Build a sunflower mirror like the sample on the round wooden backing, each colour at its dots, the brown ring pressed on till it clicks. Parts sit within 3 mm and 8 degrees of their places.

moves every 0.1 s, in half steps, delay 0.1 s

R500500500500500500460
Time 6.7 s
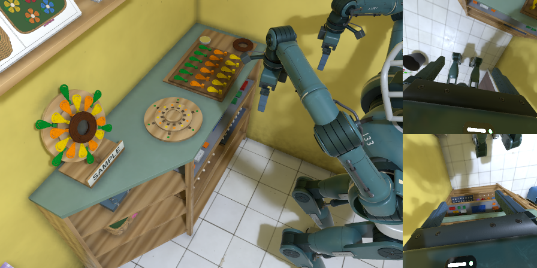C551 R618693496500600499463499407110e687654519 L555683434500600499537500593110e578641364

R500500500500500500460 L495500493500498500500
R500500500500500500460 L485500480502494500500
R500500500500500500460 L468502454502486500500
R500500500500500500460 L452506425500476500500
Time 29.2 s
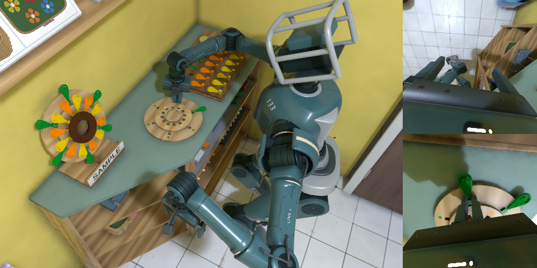C551 R480757499499600500599501487010e536711550 L492729349500600500420500560110e549705311

hold
R500500500500500500510
R500500500500500500506
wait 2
R500496500
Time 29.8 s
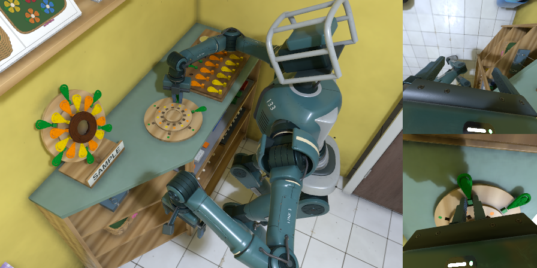C551 R480757499499600500599501487016e536711550 L492729349500600500420500560110e549705311

R500488500
R500478500500500498504
R500470500
R502468504500496500500
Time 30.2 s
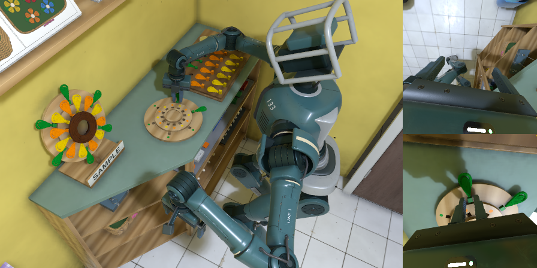C551 R480754499500600500599500487020e536710549 L492729349500600500420500560110e549705311

R506472517500488500500
R513480539500476500500
R521486566500460500500
R527492585502446500500
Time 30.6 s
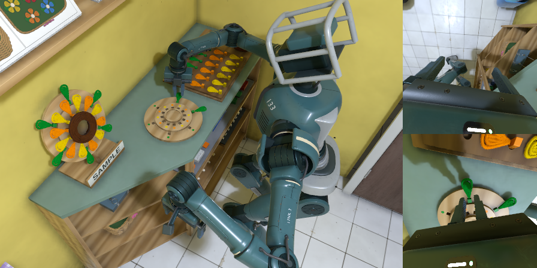C551 R482748505500600500600500500020e538707552 L492729349500600500420500560110e549705311

R530496593502440500500
R532498593502440500500
R532500593500440500500
R530500593500440500500
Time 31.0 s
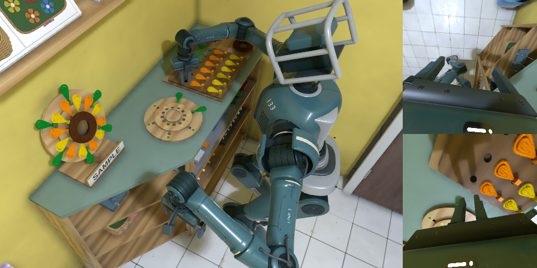C551 R488747524500600500591500542020e550706562 L492729349500600500420500560110e549705311

R530500593502440500500
R530500593502440502500
R530500593502440500500
R527502583502446500500
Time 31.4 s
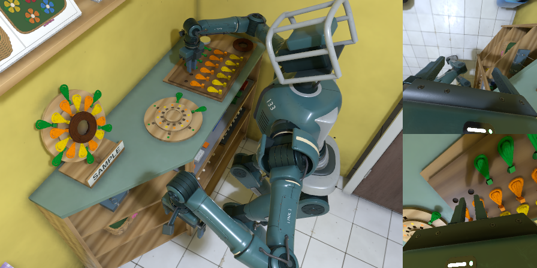C551 R496747546500600500560500580020e566705571 L492729349500600500420500560110e549705311

R520508562500460500500
R511514537500474500500
R504516516
R501512504
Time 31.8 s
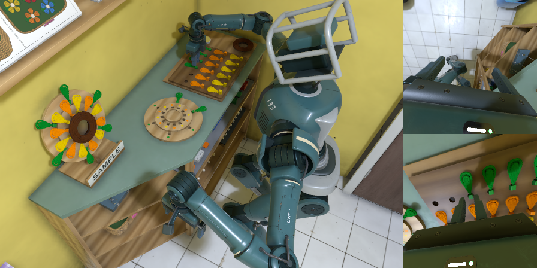C551 R499749555500600500542500591020e572705572 L492729349500600500420500560110e549705311

hold
hold
hold
R500510500
R502522500
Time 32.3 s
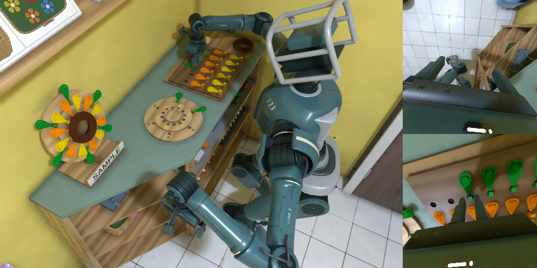C551 R499751555500600500542500591020e572705572 L492729349500600500420500560110e549705311

R502524500
R500518500
R498510500
R500506500
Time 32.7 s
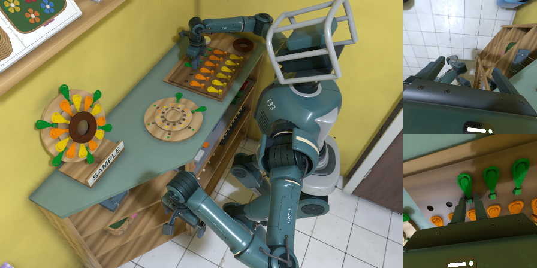C551 R499755555500600500542500591020e572707573 L492729349500600500420500560110e549705311

hold
hold
R500500500500500500480
hold
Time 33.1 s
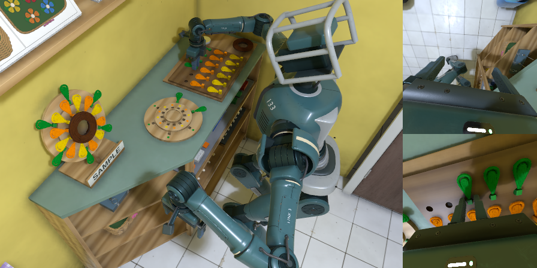C551 R499755555500600500542500591015e572707573 L492729349500600500420500560110e549705311

hold
hold
hold
hold
R500480500
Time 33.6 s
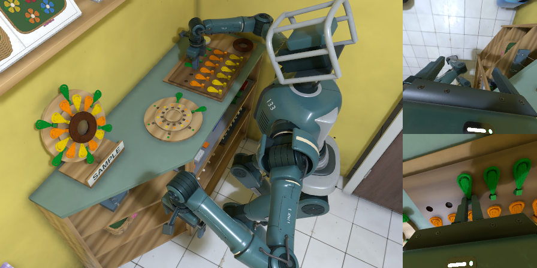C551 R499755555500600500542500591010e572707573 L492729349500600500420500560110e549705311

R499462496
R492456487500502500500
R482466472500504500500
R467476446500506500500e452488484
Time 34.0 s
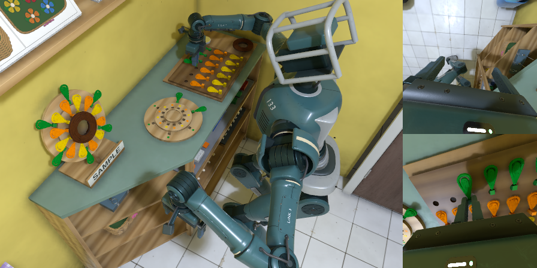C551 R498748554500600500543500590010e571705572 L492729349500600500420500560110e549705311

R454484421500506500500
R444490408500508500500
R444498406500508500500
R444500406500508500500
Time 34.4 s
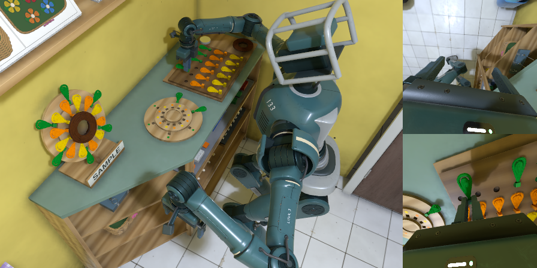C551 R488745537500600500548500588010e558704567 L492729349500600500420500560110e549705311

R444500408498508500500
R444500408498510500500
R444502408500510502500
R444500406500508502500
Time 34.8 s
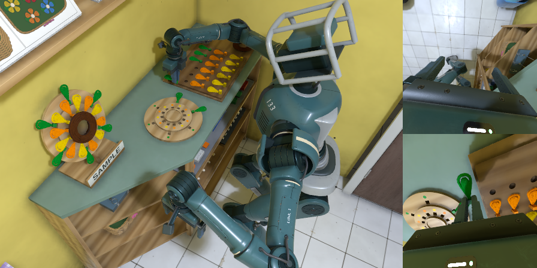C551 R476746518501600500554500584010e542704556 L492729349500600500420500560110e549705311

R444500406500508500500
R444500408500508500500
R449502414500508502500
R461508434498506502500
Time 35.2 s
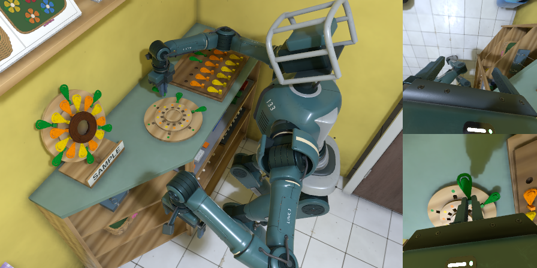C551 R464746498501600500559499581010e528703540 L492729349500600500420500560110e549705311

R475516459498504502500
R488520483
R497520494500500500500
R500512500
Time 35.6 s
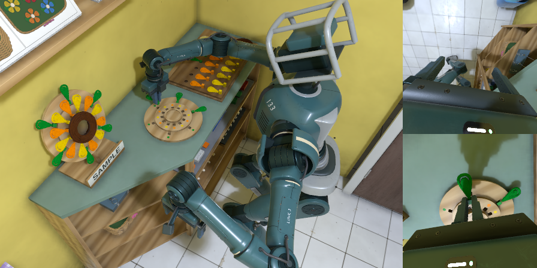C551 R459749491500600500561500579010e523704530 L492729349500600500420500560110e549705311

hold
hold
R500508502
R500516502
R500520502
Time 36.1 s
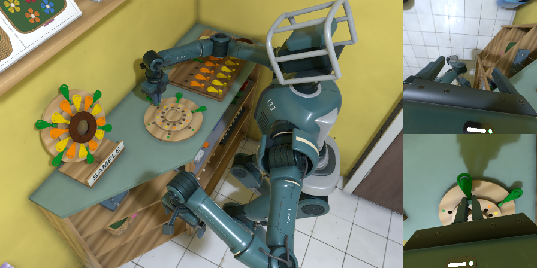C551 R459751491500600500561500579010e523705531 L492729349500600500420500560110e549705311

R500516500
R500514500
R500510500
R500510500
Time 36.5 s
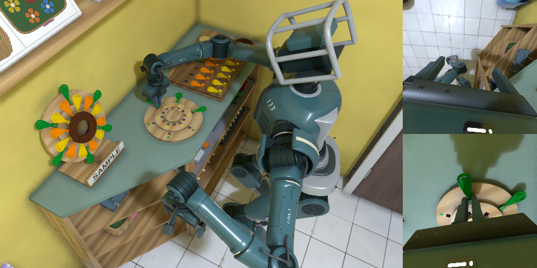C551 R459754491500600500561500580010e523707531 L492729349500600500420500560110e549705311

R500510500
R500512500
R500514500
hold
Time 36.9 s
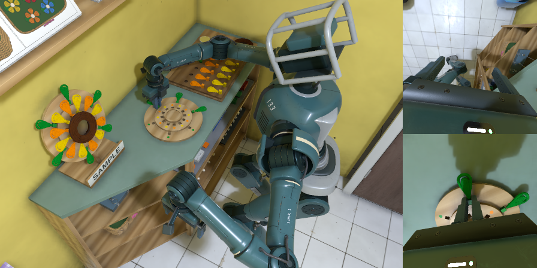C551 R459756491500600500561500579010e523708531 L492729349500600500420500560110e549705311

hold
hold
R500502500500502500510
R500502500500502500506
hold
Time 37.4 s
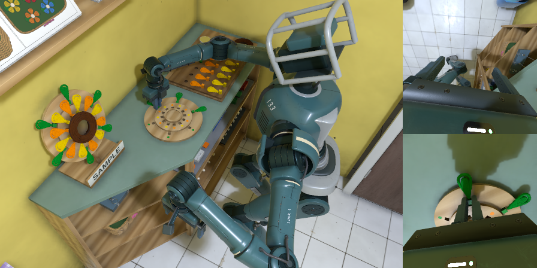C551 R459757491500600500561500579016e523708531 L492729349500600500420500560110e549705311

hold
R500494500
R500482500
R500472500500500500504
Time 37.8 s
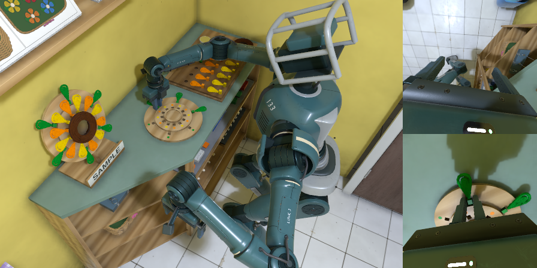C551 R459756491500600500561500579016e523708531 L492729349500600500420500560110e549705311

R500468500
R505470505500498500500
R510474519
R524480543500496500500
